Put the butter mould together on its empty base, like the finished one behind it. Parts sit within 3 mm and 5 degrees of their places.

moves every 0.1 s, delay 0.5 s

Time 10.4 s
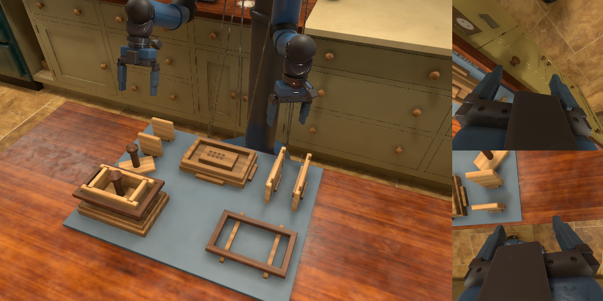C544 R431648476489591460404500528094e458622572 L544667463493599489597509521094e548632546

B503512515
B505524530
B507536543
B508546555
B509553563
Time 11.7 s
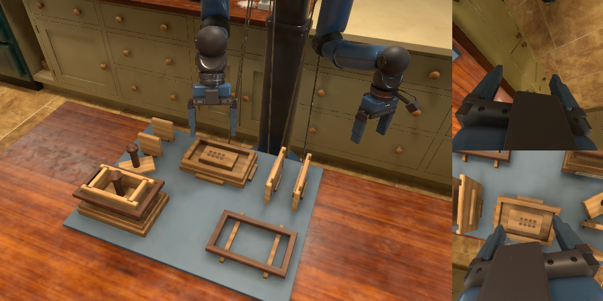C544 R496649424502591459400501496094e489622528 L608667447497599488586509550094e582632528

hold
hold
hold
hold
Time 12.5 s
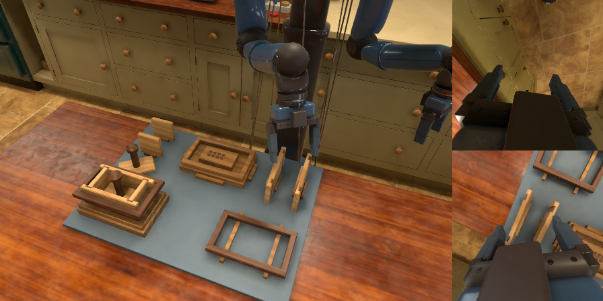C544 R540648406510591459402501478094e518622503 L646666449499599487575509565094e609632523

hold
hold
R499499500499502500460 L496498499499498500460
R499499500498504500460 L493498496499495500460
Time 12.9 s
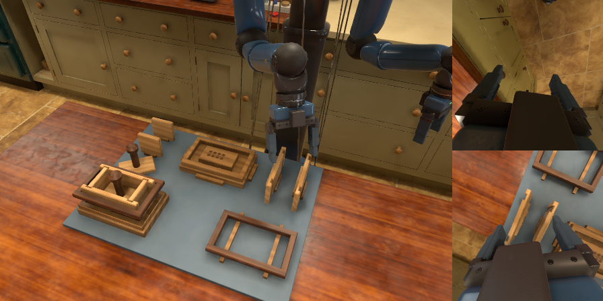C544 R540648406510591459402501478094e518622504 L646667449499599487575509565094e609632523

R498499500495507499460 L487496492498491500460
R495499500493511499500 L480494490496487501500
R492499502492513500500 L474493489495485501460
R490498502492514500460 L472493488494485502466
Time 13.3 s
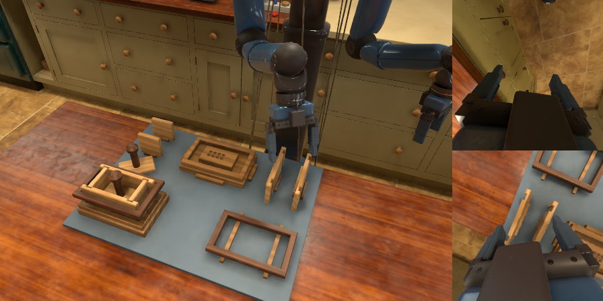C544 R540648406510590459402501478094e518622504 L645666449499599487575509565094e609632523

R490499502491514500465 L472494487494484503500
R491500501491514501500 L472494486494484503500
R492501501492514501500 L472494486494484504500
R493502502492514502500 L473494487494484505500
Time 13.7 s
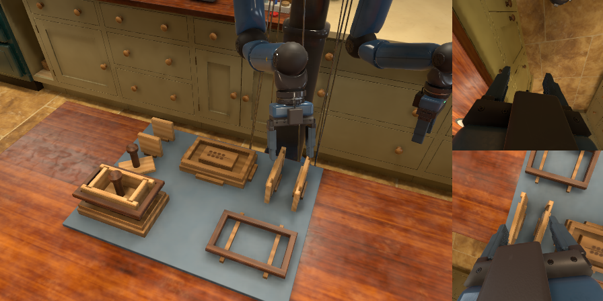C544 R538648406505587451400500492074e518624507 L639664445501598483564513576059e609631525

R493504502492514502500 L472494487494485505500
R494505501493512502500 L472493487494485506500
R496504500495509502500 L473494487494485507500
R498503500497505501500 L473496487494486507500
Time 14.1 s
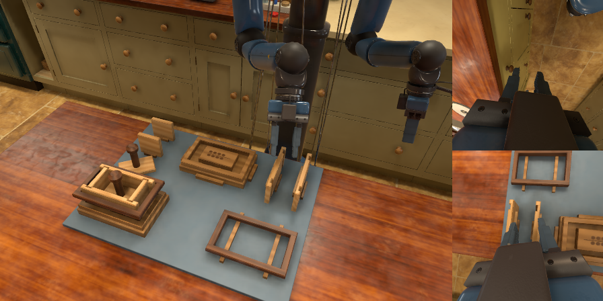C544 R534648407492580440401500513033e517627514 L626662439503597474543522588032e611631528

L475498488494487507500
L479499490495488507500
L486502494496491505500
L493504497498494503500
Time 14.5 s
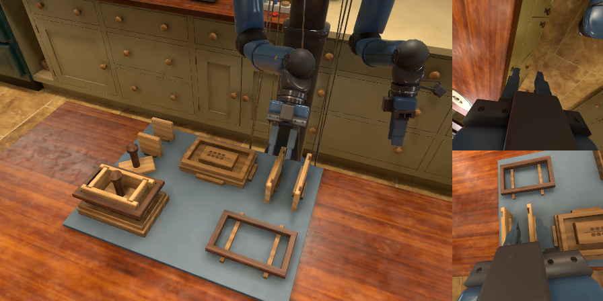C544 R531649407478572434405500532032e518628518 L614659433503594466519532593032e613631528

L497503499
hold
hold
hold
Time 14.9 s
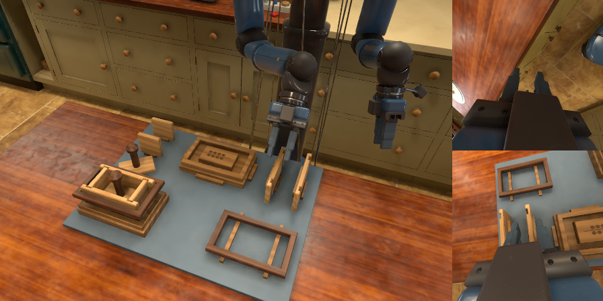C544 R531650407476571434406501535032e518628519 L604658427501591459498541591032e615631526

hold
hold
L501499500
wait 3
R499508501500501501500
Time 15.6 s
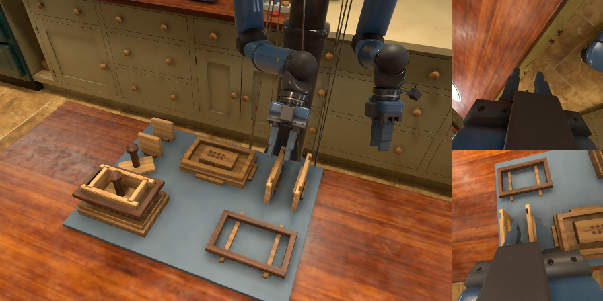C544 R531650407476571434406501535032e518628519 L602659427501591458494542591032e615631526

R499516502500502501500
R499520502
R500520501500500500468
R500515500
R500508500
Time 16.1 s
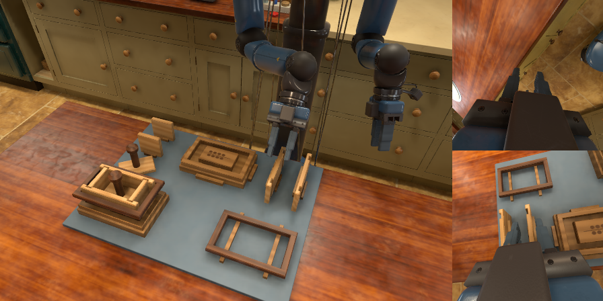C544 R531650407476571434406501535032e518628519 L603659427501591458494542591032e615631526

R500503500
hold
hold
hold
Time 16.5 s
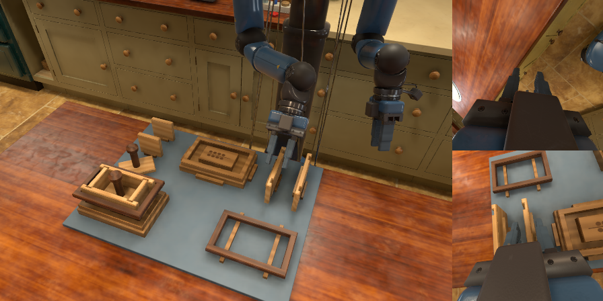C544 R530658407474571434407500536032e518628520 L603659427501591458494542591032e615631526

hold
hold
hold
R501499500
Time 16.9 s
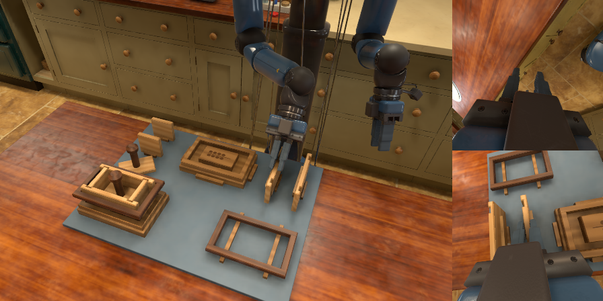C544 R530660407474571434407500536011e518629520 L603659427501591458494542591032e615631526

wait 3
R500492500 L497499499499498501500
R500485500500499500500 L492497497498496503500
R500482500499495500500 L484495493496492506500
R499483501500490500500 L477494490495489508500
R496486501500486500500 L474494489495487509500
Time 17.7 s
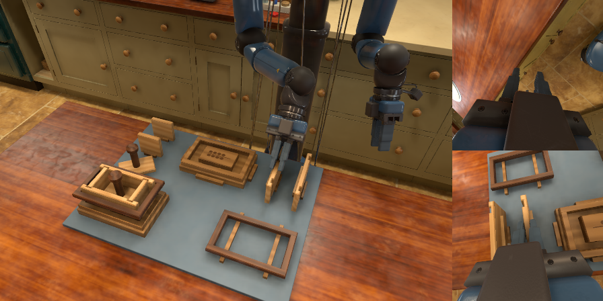C544 R530660407474571434407500536011e518628520 L603659427501591458494542591032e615631526

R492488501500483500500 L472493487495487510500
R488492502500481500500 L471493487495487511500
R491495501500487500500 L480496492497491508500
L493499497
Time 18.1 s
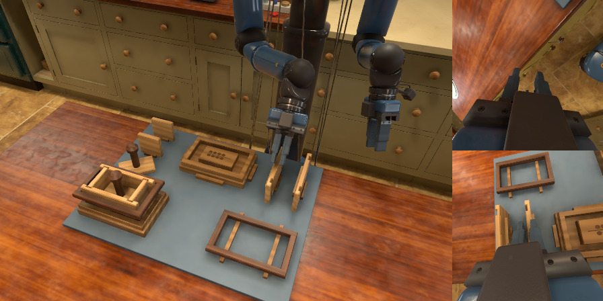C544 R531654407478570433405500531012e518629520 L598658425499589454483545588032e615631525

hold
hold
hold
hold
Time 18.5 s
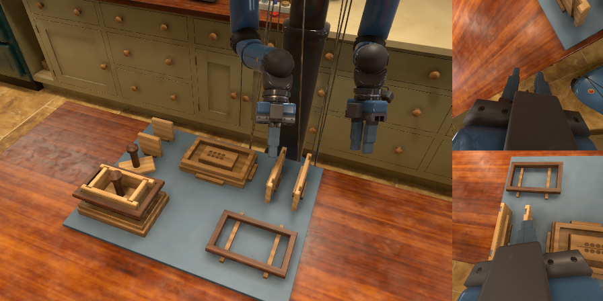C544 R527650408496571429400500506000e514630524 L586655419496585447459547578032e615632521

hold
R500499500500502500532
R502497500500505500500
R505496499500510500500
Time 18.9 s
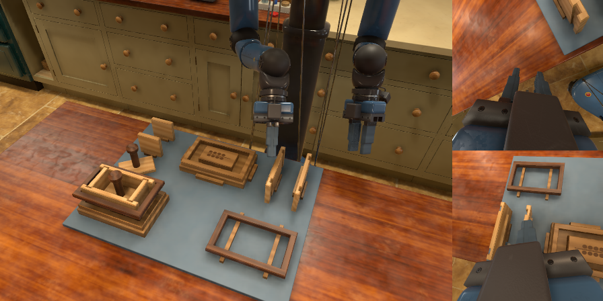C544 R527649408497571429400500505000e513630525 L585655419496585447458546578032e615632520

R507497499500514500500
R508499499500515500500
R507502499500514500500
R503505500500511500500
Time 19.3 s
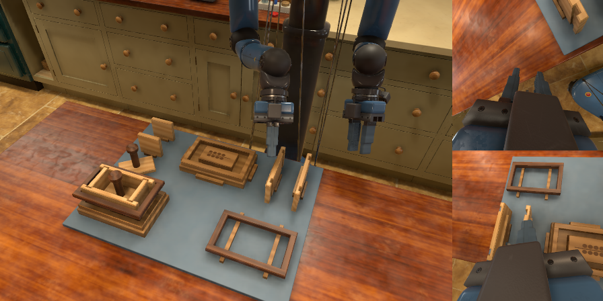C544 R527649408495571429400500507000e513630524 L585655419496585447458547578032e615632520

R500505500500507500500
R500504500
hold
hold
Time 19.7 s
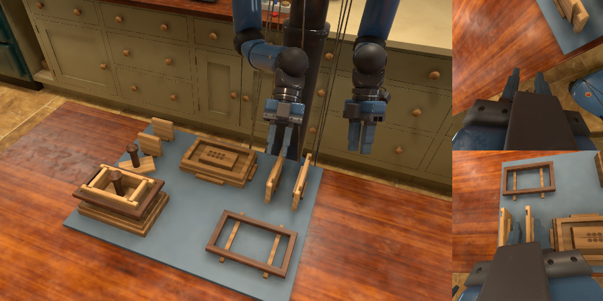C544 R530648407481571432404500527032e516629521 L585655419496585447458547578032e615632520

R500499501
hold
hold
hold
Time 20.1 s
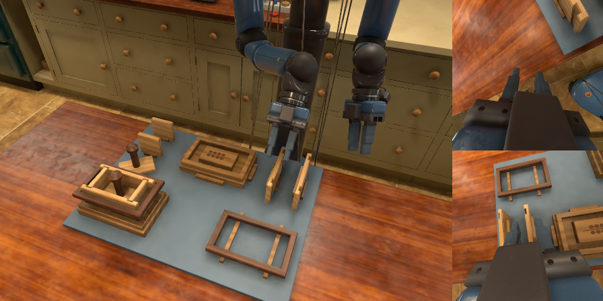C544 R530650407475571434407500536032e518628519 L585655419496585447458547578032e615632520

hold
hold
hold
hold
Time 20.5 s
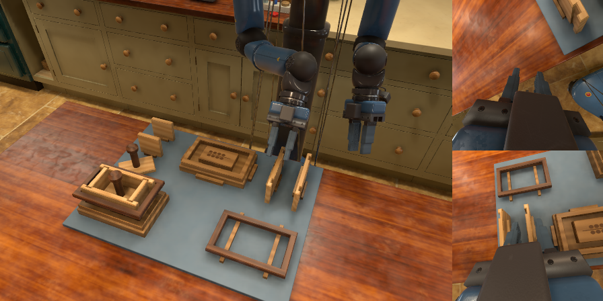C544 R530650407475571434406500535032e518628519 L585655419496585447458547578032e615632520

hold
R500507500
R500515500
R499519501
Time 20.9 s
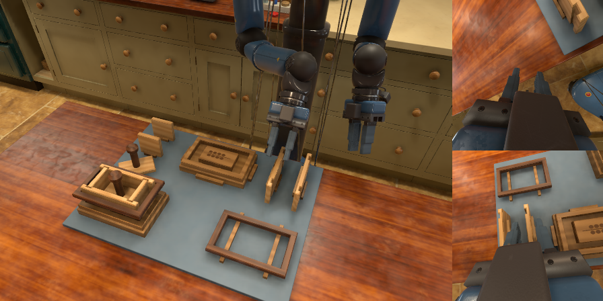C544 R530650407475571434406500535032e518628519 L585655419496585447458547578032e615632520

R500520501500500499468
R500515500
R500508500
hold
hold
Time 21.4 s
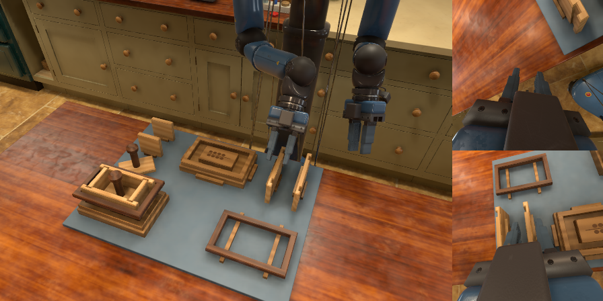C544 R530655407475571434406500535032e518628520 L585655419496585447458547578032e615632520

hold
hold
hold
hold
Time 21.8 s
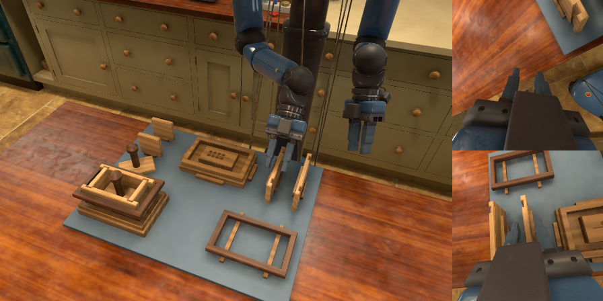C544 R530660407476571434406501535024e517629521 L585655419496585447458547578032e615632520

R500492500 L497499499501498502500
R500485500500499500500 L493498497501496504500
R500482500500495500500 L486496495502493507500
R499482500500490501500 L479495493503490511500
R495485500500485500500 L475495491503488513500
R492488501500483500500 L473495490502488514500
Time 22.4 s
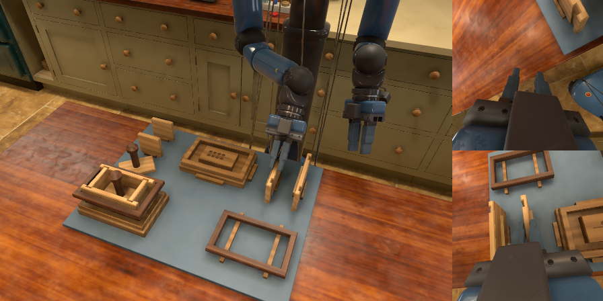C544 R530660407475571434406501535011e517629521 L585655419496585447458547578032e615632520

R489491503499482500500 L472495489501488514500
R488493503499481500500 L472494489500488514500
R486495503500481500500 L472494489498489514500
R485496503500482500500 L472494488497489514500
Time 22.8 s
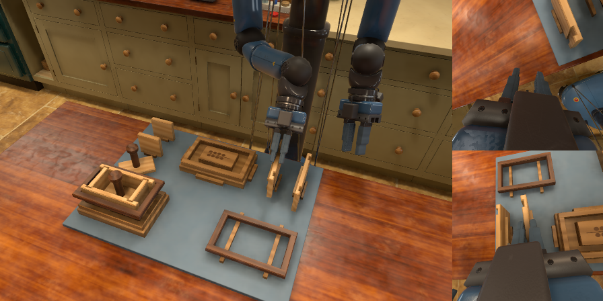C544 R530653407480571432404500528011e517629521 L579654416492586449445539574032e613632515

R484498504500482500500 L472494487497489515500
R483498505500481500500 L472494487496489515500
R483499505500481500500 L473496488494489513500
R483499505500482500500 L476498489493490511500
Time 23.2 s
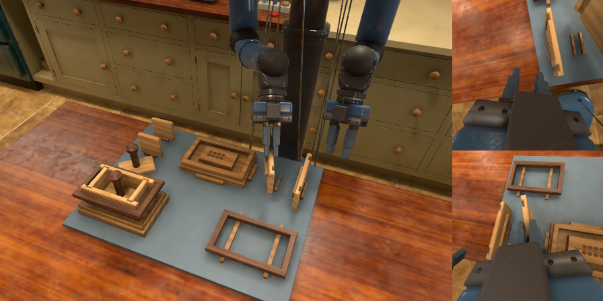C544 R526649408500571429400500500011e512630525 L567652411484584448425524562032e610632509

R483499505500482501500 L483501492494493509500
R482499505500481501500 L490503496496496506500
R482499506500481500500
R482499506500482500500
